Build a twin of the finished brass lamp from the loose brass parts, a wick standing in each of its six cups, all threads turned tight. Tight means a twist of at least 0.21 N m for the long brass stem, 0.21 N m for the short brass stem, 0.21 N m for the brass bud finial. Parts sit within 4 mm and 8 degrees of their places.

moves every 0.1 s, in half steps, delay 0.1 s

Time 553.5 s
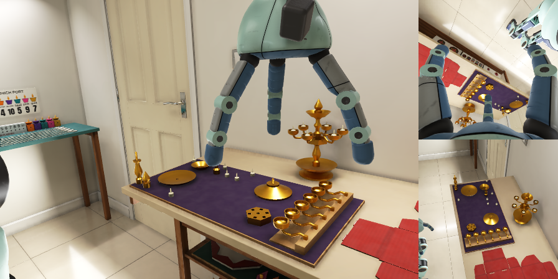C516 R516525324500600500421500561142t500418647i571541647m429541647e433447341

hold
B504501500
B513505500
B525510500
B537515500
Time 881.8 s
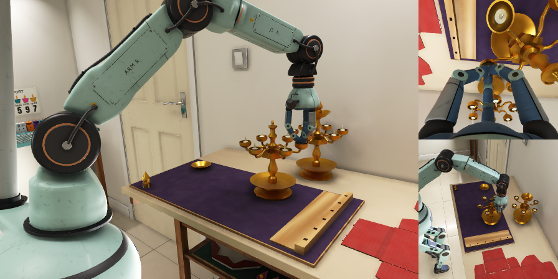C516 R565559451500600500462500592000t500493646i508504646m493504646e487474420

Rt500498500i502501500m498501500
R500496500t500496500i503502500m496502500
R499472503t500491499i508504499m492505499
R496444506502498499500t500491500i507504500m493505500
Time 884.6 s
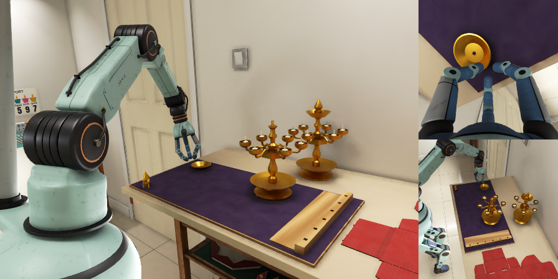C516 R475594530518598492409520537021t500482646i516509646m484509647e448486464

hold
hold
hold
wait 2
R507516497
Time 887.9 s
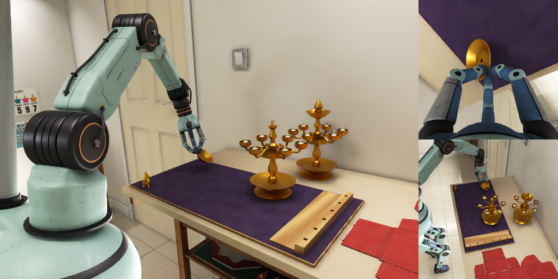C516 R486581521527596490412529537000t500490646i506503644m494504644e449477456

R569426430489500476500
R571426430489500476500m511493493
R569430430489500476500
R572430431488500475500
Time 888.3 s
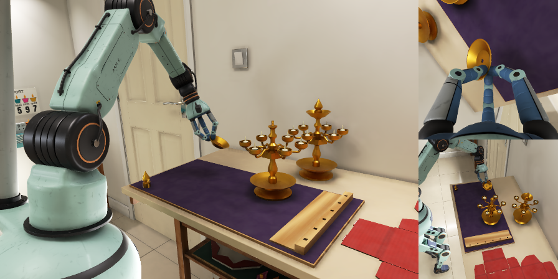C516 R501565505543589483418546534000t500490646i506504643m494504644e450466445

R571428430488500475500
R571430430489500476500
R573432429489500476500
R575436428490500474500
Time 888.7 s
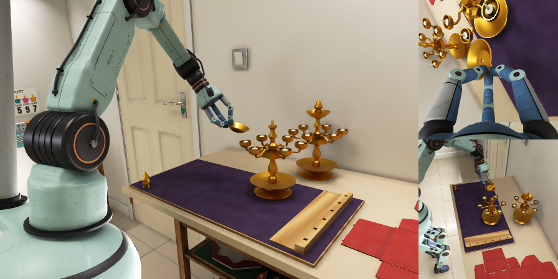C516 R517550489557579477427562530000t500490646i506504643m494504644e450459434

R576438425490500474500
R577442424489500476500
R574454426489500476500
R566470434490500478500
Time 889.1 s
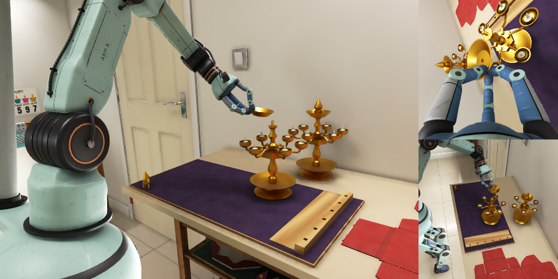C516 R534537472570566472439575525000t500490646i506504643m494504644e450455426

R547500454493500485500
R526526475496500491500
R511522490
R504506498
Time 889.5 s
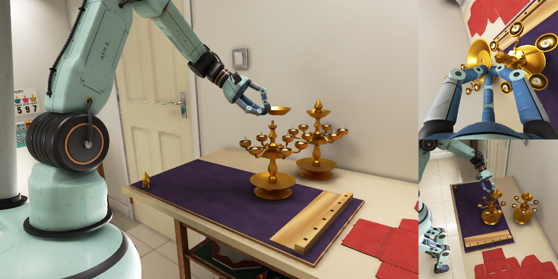C516 R541539466574559470445580523000t500490646i506504643m494504644e452455425

hold
hold
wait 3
R486504489500500496500
R474508481499500494500
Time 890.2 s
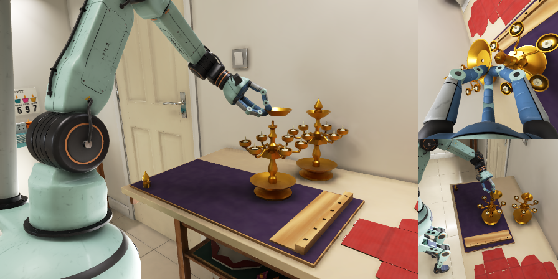C516 R541539465575559470446581523000t500490646i506504643m494504644e452455425

R476510482
R483514488499500498500
R493510494
R497504499
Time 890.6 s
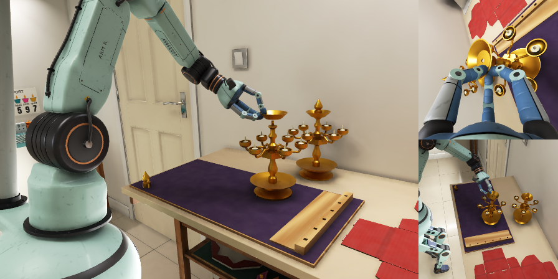C516 R536542462577557470448582522000t500490646i506504643m494504644e450454424

hold
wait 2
R500500500
R500502500
R500504500
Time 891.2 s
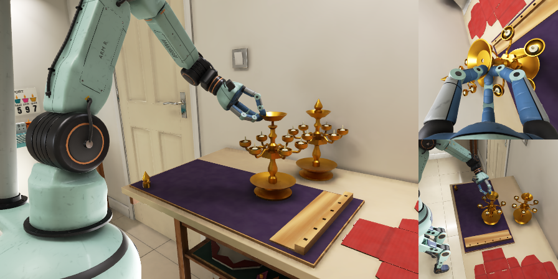C516 R536542462576557470448582522000t500490646i506504643m494504644e451454424

R500508500
R500508500
R500508500
R500508500
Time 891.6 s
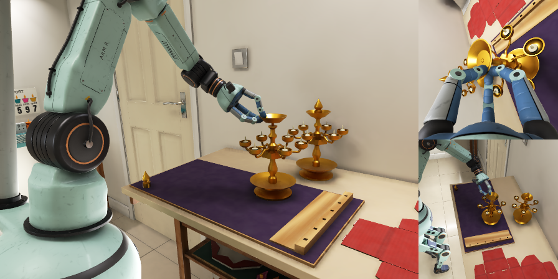C516 R536544462576557470448582522000t500490646i506504643m494504644e451455425

R500508500
R500508500
R500508500
R500508500
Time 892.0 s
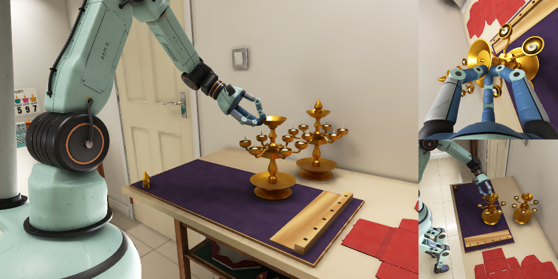C516 R536546462576557470448582522000t500490646i506504643m494504644e452455426

R500508500
hold
hold
hold
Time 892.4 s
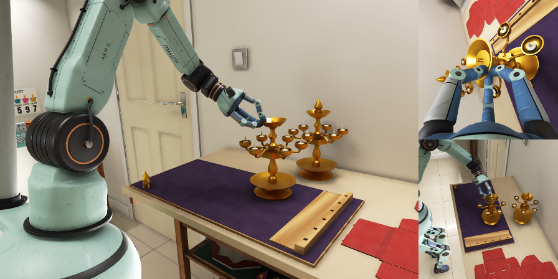C516 R536547462577557470448582522000t500490646i505504643m494504644e452456426

Rt500506497i495497497m506496497
R500502500500502500500t500499500i499500500m501500500
Rt500498500i502501500m498501500
R500500500t500496500i504502500m496502500
Rt500489500i510506501m490505501
R500498500t500476500i521512503m480512502
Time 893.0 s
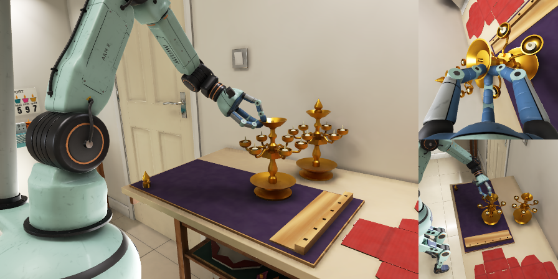C516 R536547462576557469448582523007t500486646i508505643m491505644e452456427

R500496500t500471500i528516503m473516502
R500490500t500479500m478513501
R500474500i513507500
R496456502500498500500i506503500m494503500
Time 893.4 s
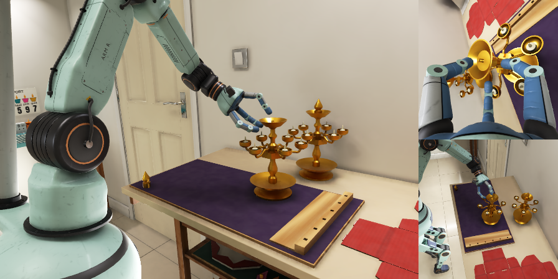C516 R536545462576557469448582523067t500457646i535521647m465520647e451455425

R474448506501496506500
R446456512503496516500
R420492517504496522500
R403528523505496529500
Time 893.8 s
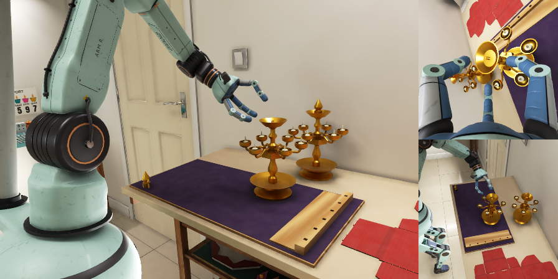C516 R528536464572563472441578523073t500455646i538522647m462522647e445450418

R399548525505496531500
R396550524505496531500
R396552522505494531500
R397552521506494532500
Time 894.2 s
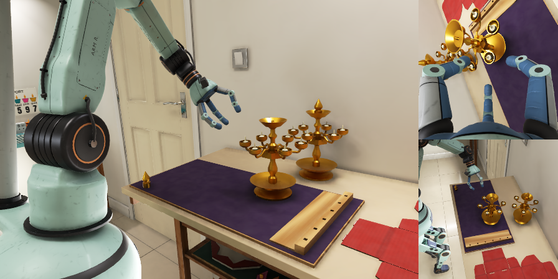C516 R505547469558578477425562523073t500455646i538522647m462522647e441449417

R396552524506494532500
R396552524508494532500
R394554523509492533500
R397552521508492532500
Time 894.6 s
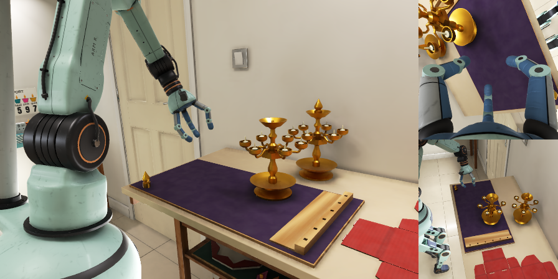C516 R482558475540590485412543521073t500455646i538522647m462522647e439449418

R398552523510494531500
R396554524510494531500
R396554522510492531500
R399554520510492531500
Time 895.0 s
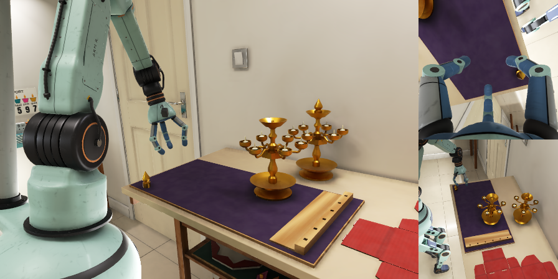C516 R459570480520598492404521518073t500455646i538522647m462522647e438451422

R407554519509494529500
R423554518509494524500
R450552510505496515500
R478544504
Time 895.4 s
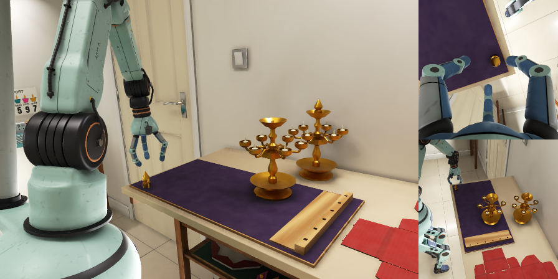C516 R440582484503600499401503513073t500455646i538522647m461522647e437454430

R494526501502500504500
hold
hold
hold
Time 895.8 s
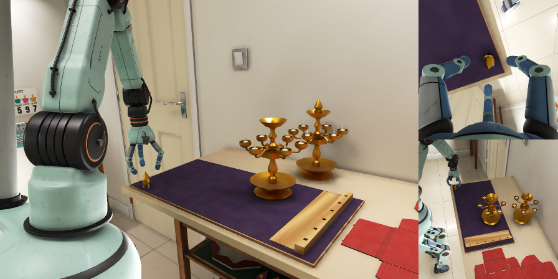C516 R438586485501600500401501513073t500455646i538522647m461522647e437455432

R500502500
hold
hold
hold
R500522500t500512500i490494500m510494500
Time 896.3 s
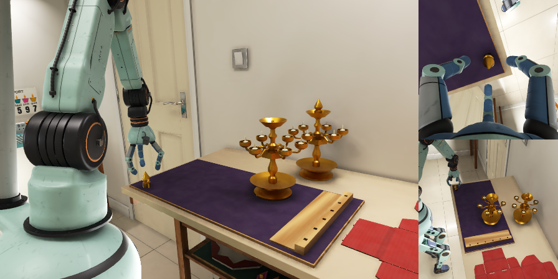C516 R438586485500600500401500513073t500455646i538522647m461522647e437455432

R498544501
R499546503t500512500i490494500m511494500
R500536500t500512500i489494500m511494500
R499522498t500512500i489494500m511494500
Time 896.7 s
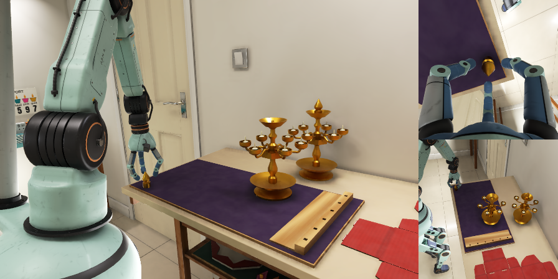C516 R438594485500600500401500513049t500468646i528517647m472516647e438460439

Rt500512500i489494500m511494500
R500500500t500506500i494496499m506497499
Rt500508497i489493495m511493495
Rt500517491i479488487m522487486
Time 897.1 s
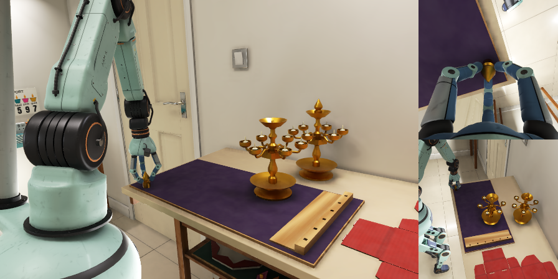C516 R438596485500600500401500513025t500480647i518511647m482511647e438460440

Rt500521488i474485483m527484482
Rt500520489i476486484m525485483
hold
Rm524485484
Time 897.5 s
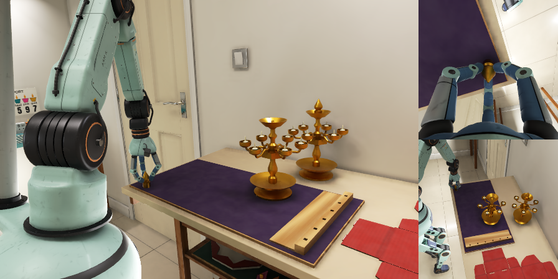C516 R438596485500600500401500513022t500482646i516510645m483510646e438460440

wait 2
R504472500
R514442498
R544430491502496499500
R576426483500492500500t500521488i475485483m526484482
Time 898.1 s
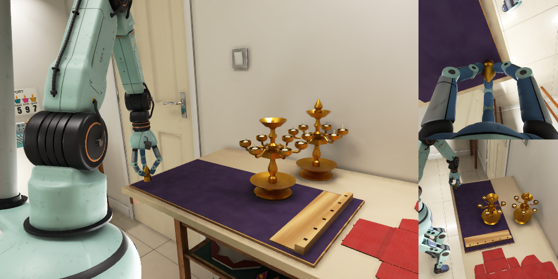C516 R442586484501600501401501512022t500482646i516510645m483510646e439455432

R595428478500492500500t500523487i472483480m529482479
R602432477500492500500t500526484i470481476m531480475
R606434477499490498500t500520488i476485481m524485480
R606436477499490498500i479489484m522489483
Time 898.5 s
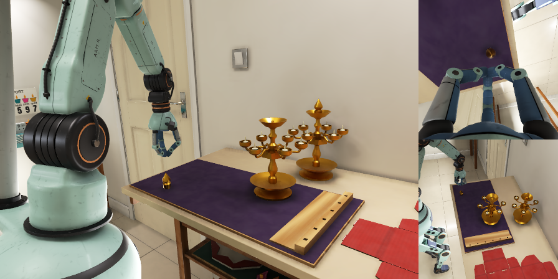C516 R464571479500600501400500505000t500493641i505502639m495502639e442450419

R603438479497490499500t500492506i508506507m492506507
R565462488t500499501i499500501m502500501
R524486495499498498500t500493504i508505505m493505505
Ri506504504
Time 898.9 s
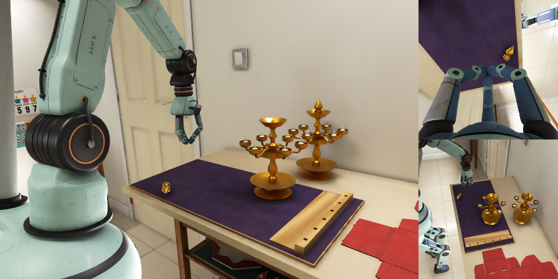C516 R478562476500600500400500500003t500489644i508504643m492504643e443449415

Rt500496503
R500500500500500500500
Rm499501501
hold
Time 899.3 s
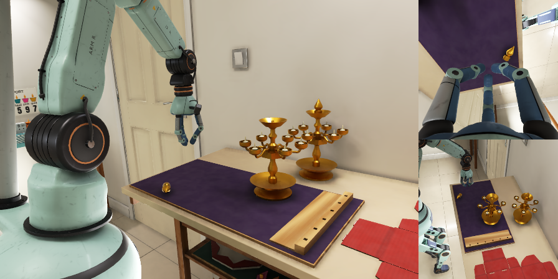C516 R478562475500600500400500500014t500485647i513508647m487508647e443449415

hold
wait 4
R484516494503526501500t500492500i507504500m493504500
R465532487503552501500t500480500i517510500m483510500
R458540484503564501500t500480500i517510500m483510500
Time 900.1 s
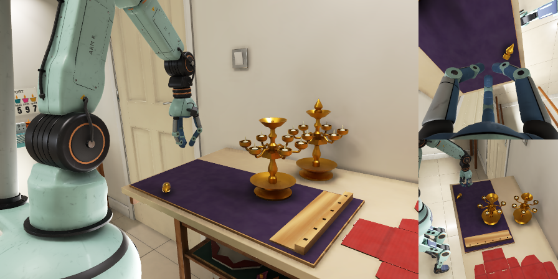C516 R474566474500600502402500520029t500477647i519511647m481511647e442449415

R456542485503568503500
R455542483503568503500m494503500
R457542483503568503500
R459544484504568505500
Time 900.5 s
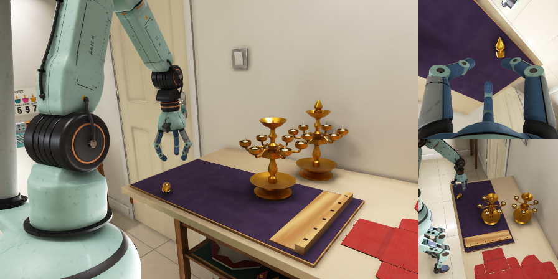C516 R465575471500600504425497566056t500464647i531518647m469518647e441449415

R463550486504570505500
R472554491504568505500
R479558492504568505500
R489552494503560505500
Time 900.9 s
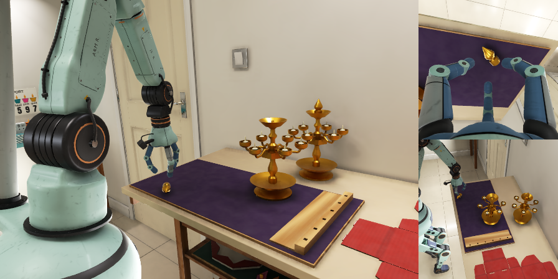C516 R458587469500600508468493594057t500463647i531518647m468518647e443451422

R497542497503548505500
R499524498502528504500
R500508500
hold
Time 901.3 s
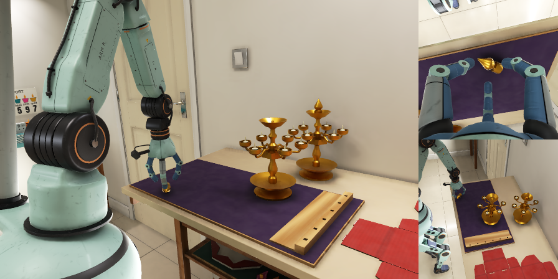C516 R458593469499600509490491599057t500463647i531518647m468518647e445454426

hold
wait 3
R500518500500502500500
R500534500499504498500
R500536500
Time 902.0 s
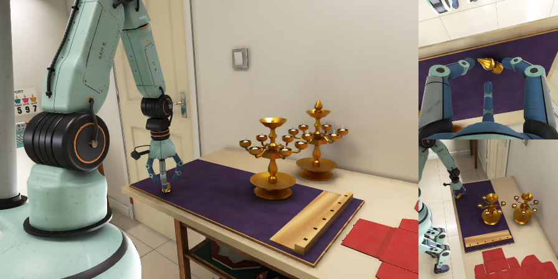C516 R458596469500600509491491599057t500463647i531518647m468518647e447456430

R500530500502502499500
R500518500
R500504500500500500500
hold
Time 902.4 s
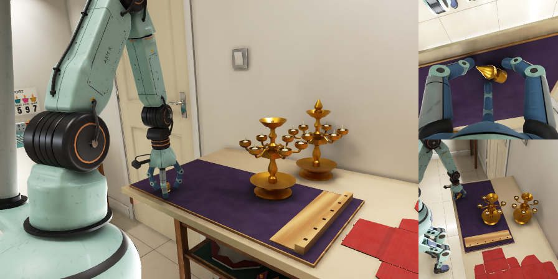C516 R458601469500600509492491599057t500463647i531518647m468518647e448458433

hold
Ri492495500m509495500
Ri494496502m506497502
Ri494496502m506497502
Ri494496502m506496502
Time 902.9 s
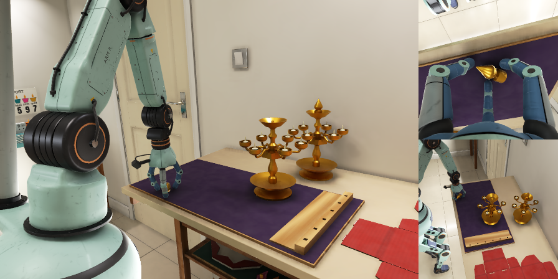C516 R458601469500600509492491599049t500463647i526515648m474515648e448458433

Ri494497501m506496501
Ri493496501m507496501
Ri492496500m508495500
Ri491495499m509495499
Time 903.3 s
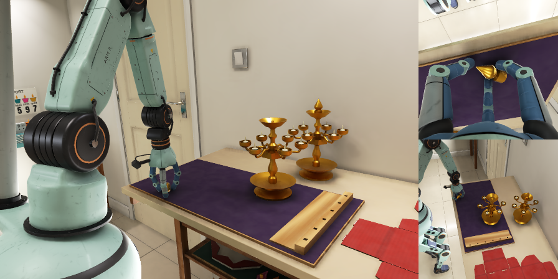C516 R458601469500600509492491599039t500463647i520511650m480511650e448458433

Ri490494497m511494497
Ri489494496m512495496
Ri489495496
Ri488497496
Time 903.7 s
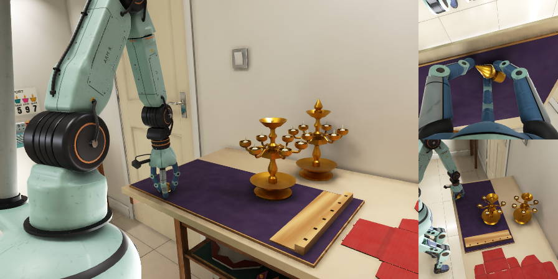C516 R458601469500600509492491599034t500464647i518508650m483508650e448458433

R499498498
R499488498
R501476502
R503474505494496496500
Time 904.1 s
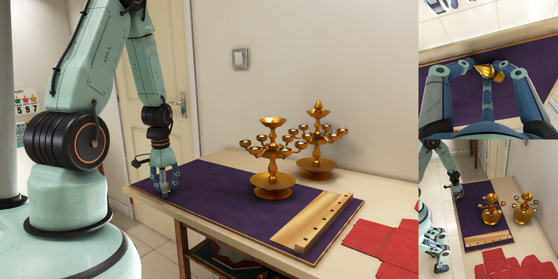C516 R458599469500600509492491599033t500463647i517507650m482507650e447456431

R504476509486492489500
R505484511482490484500
R506492513478488481500
R508496512476486482500
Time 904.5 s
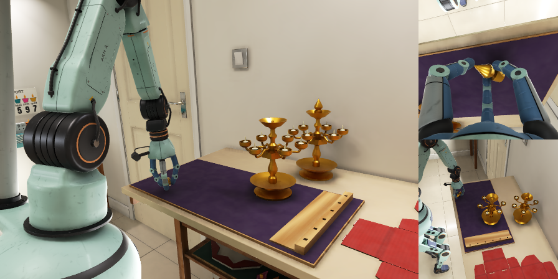C516 R459595470509600498486503599033t500463647i517507650m482507650e444457433

R508496512475486483500
R506496513475488483500
R506496513475488483500
R506496513475486483500
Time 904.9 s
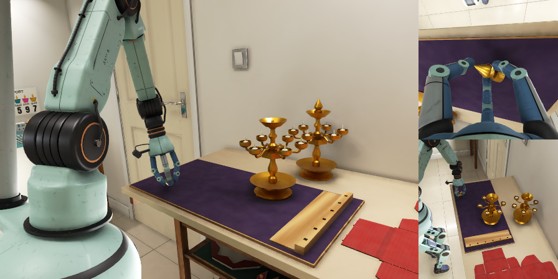C516 R461594473523596481478524595033t500463647i517507650m482507650e442461441

R506496513475488483500
R506498513473488484500
R508498512473488484500
R507498510474490486500
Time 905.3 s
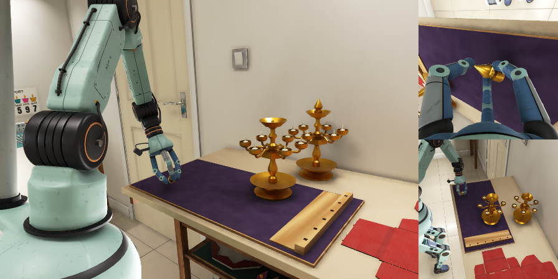C516 R463593475536586465474545585033t500463647i517507650m482507650e439468450

R507498510472490487500
R508498512472490487500
R508498512472490487500
R507498510470490487500
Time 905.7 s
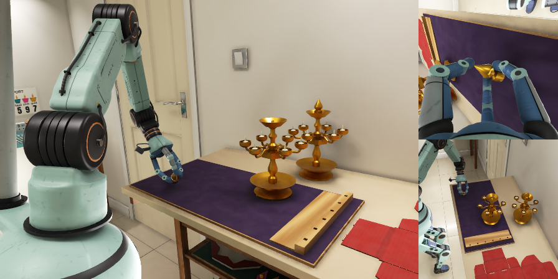C516 R465592477548573451473565571033t500463647i517507650m482507650e436477459

R507500510470490487500
R508500512470492487500
R508498512471492489500
R510498511471492489500
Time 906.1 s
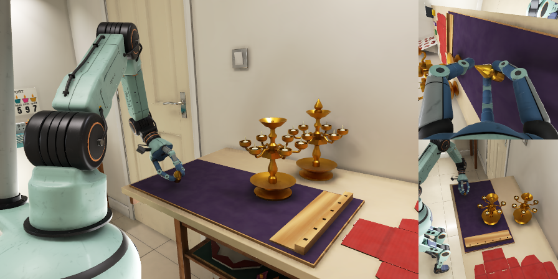C516 R467591479557556440476581553033t500463647i517507650m482507650e434488467

R509500509470494487500
R509500509468494488500
R508500512469494490500
R510504511472496491500
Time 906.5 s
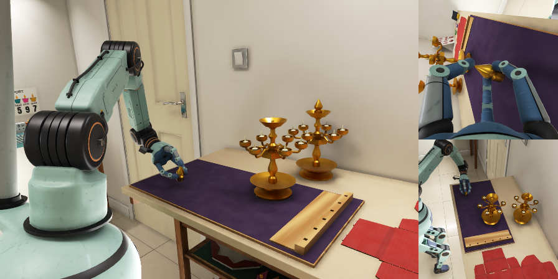C516 R469590481563536431481593531033t500463647i517507650m482507650e433500474

R509510509476498491500
R506516504487498495500
R503520501495498498500
R500514500
